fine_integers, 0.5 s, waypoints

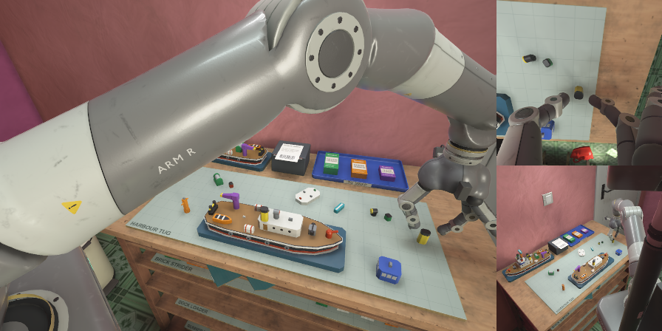R 758 -239 69, 0 0 -100, 45 -89 0, 34, tips 0 -30 176, 30 122 159, 0 28 178, -30 125 157. Base. Camera 191 -269 505, 56 64 -53, 73 -68 -5
75777,-23904,6934,-30528,-7295,54,3434,0,-2994,17594,3034,12239,15910,0,2770,17836,-3034,12456,15717,0,0,0

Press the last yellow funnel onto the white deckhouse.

75745,-23835,5137,-30527,-7325,66,1543,0,-2113,17590,3034,12492,15672,0,1664,17839,-3034,12458,15735,-1,0,-1
